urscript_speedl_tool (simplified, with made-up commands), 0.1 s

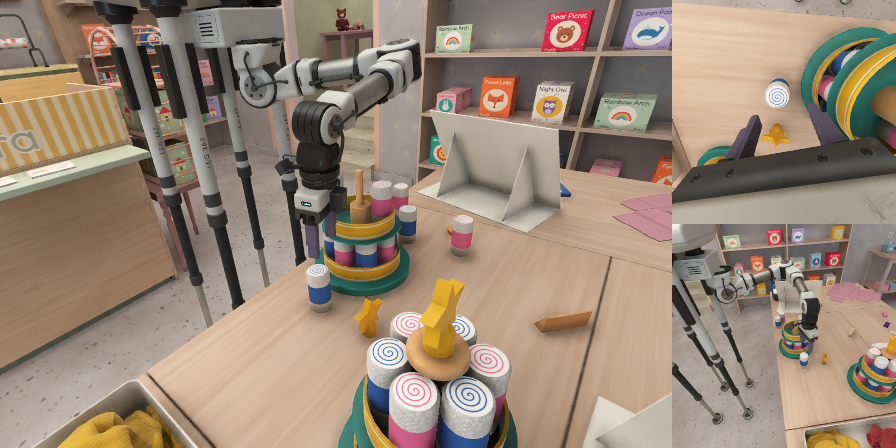R -48 354 572, -5 100 2, 38 0 93, 66. Base. Camera 1274, -3 49 87, 100 6 0

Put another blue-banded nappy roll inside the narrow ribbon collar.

speedl(in_tool([0.027, -0.017, 0.086, 0.00, 0.00, 0.00]), a=5)
rq_move(102)
set_base([0.000, 0.000, 0.00])
